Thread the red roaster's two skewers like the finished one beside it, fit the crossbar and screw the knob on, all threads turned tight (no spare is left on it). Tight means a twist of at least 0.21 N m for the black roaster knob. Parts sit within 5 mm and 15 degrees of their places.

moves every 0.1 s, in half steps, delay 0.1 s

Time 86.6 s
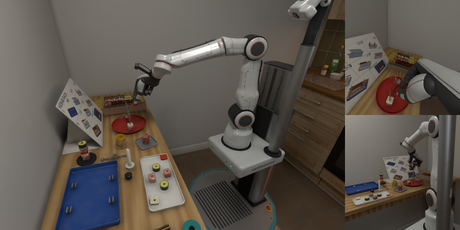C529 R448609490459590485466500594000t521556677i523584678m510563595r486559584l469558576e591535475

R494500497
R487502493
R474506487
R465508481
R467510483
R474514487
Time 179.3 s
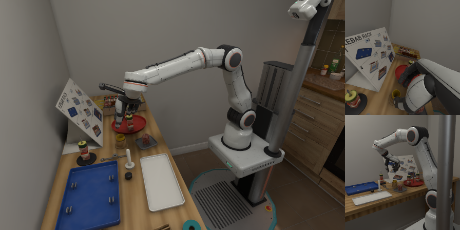C529 R435615443468595496481497598041t521532677i534595679m508594678r486557594l469555584e560544459

R499556466502472489500t500502500i500499500m501500500
R499552472501476490500t500501500
R499548475500478492500t500507499i500498499m500499499r500500499l501500499
R499540477500480492500t500504500i500500499m500501500r500501500l501500500
R499536480501482493500i500501500m500501500
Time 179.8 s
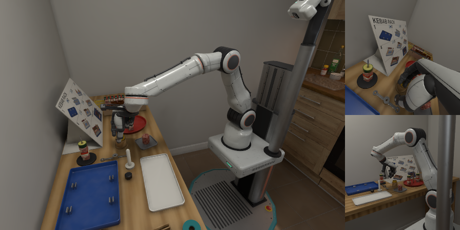C529 R435631432481598491455499589031t521540676i534592677m509593677r486557593l470555584e556546456

R501526487501488496500
R501516493500494497500
R501508496499496499500
R500506497499496499500
R501504499501496499500
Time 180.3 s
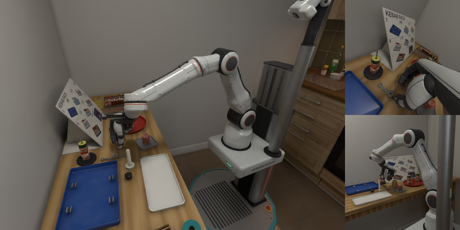C529 R435636430484598491449500586033t521540677i534594678m509594678r486557594l470555584e555547455

R501504499
R501502499500498500500
hold
hold
hold
hold
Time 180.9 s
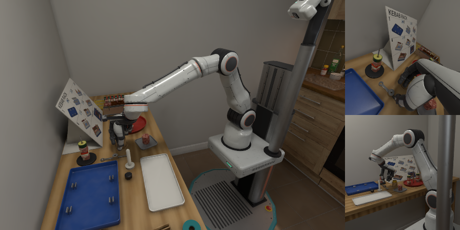C529 R435637429485599491447500585033t521540677i534594678m509594678r486557594l470555584e555547455

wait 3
R497512497
R490528493500502500500
R484548488500504500500
R481558485499504501500
R488548489
R497528497
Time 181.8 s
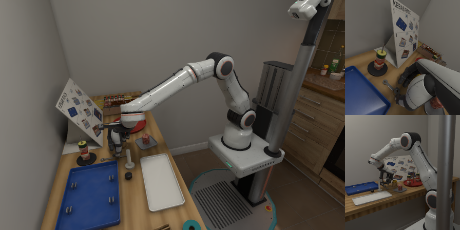C529 R431648426485599491449500586033t521540677i534594678m509594678r486557594l470555584e548552451

R501510501
hold
hold
Rt500503500i500497500m500498500
Rt500505500i500495500m500496500
Rt500505500i500495500
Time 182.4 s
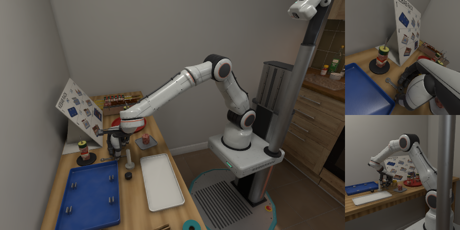C529 R431651426485598491449500586030t521541677i534592678m509593677r486557594l470555584e548552451

Rt500505500i500495500m500496501
Rt500505500i500495500m500496501
Rt500499500i500495500m500495500
Ri500499500m500494500
Rm500494500
